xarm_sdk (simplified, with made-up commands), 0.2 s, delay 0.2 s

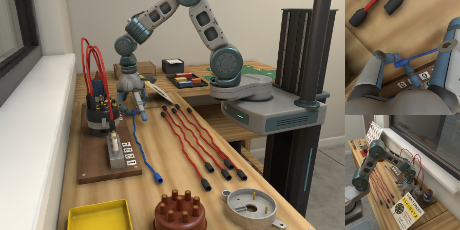R 526 -131 878, -5 -3 -100, 99 10 -5, 20, tips 0 -20 158, 124 0 138, 0 19 157, -124 0 138. Base. Camera 755 963 1283, -32 -88 -36, -94 34 -2
arm.set_servo_cartesian([526.3, -131.5, 878.4, -177.1, 1.5, 96.1])
arm.set_gripper_position(108)
arm.move_thumb(0.0, -20.4, 157.6)
arm.move_index(123.9, 0.0, 138.2)
arm.move_middle(0.0, 18.9, 157.1)
arm.move_ring(-123.9, 0.0, 138.3)
base.move(0.0, 0.0, 0.0)

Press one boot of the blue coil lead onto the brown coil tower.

arm.set_servo_cartesian([526.6, -131.5, 874.8, -176.9, 1.2, 95.6])
arm.set_gripper_position(67)
arm.move_thumb(0.0, -15.4, 157.6)
arm.move_index(124.5, 0.0, 138.5)
arm.move_middle(0.0, 15.5, 157.3)
